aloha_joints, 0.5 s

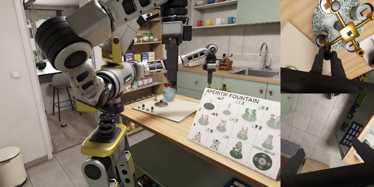R joints 159 54 -120 98 -49 113 -138, 330 -289 462, 0 0 -100, 0 100 0, 110. L joints 85 51 -56 49 -113 110 -5, 519 497 249, 0 0 -100, 4 -100 0, 17. Torso joints 481. Base. Camera 362 -798 555, -23 93 -29, 97 23 -5
[1.478, 0.896, -0.979, 0.859, -1.971, 1.914, -0.081, 0.15, 2.772, 0.945, -2.096, 1.717, -0.848, 1.969, -2.404, 1.00, 0.481, 0.000, 0.000, 0.000]

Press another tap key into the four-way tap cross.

[1.403, 0.942, -0.951, 0.914, -1.926, 1.848, -0.067, 0.06, 2.772, 0.943, -2.096, 1.717, -0.847, 1.969, -2.403, 1.00, 0.481, 0.000, 0.000, 0.000]
